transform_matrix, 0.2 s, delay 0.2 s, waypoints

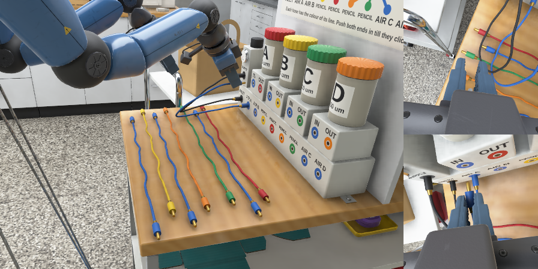R 628 143 127, 53 28 -80, 0 -94 -33, 11. L 470 245 139, 52 12 -85, 23 -97 0, 17. Base. Camera 286 -693 415, 26 85 -46, 96 -27 5
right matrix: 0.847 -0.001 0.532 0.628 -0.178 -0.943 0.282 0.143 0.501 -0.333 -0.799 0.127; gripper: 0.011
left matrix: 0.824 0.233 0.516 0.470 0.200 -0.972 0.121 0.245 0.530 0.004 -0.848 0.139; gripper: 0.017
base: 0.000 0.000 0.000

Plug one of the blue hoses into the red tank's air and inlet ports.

right matrix: 0.847 0.000 0.532 0.644 -0.179 -0.942 0.284 0.143 0.501 -0.336 -0.797 0.125; gripper: 0.000
left matrix: 0.826 0.238 0.512 0.468 0.202 -0.971 0.126 0.246 0.527 0.000 -0.850 0.139
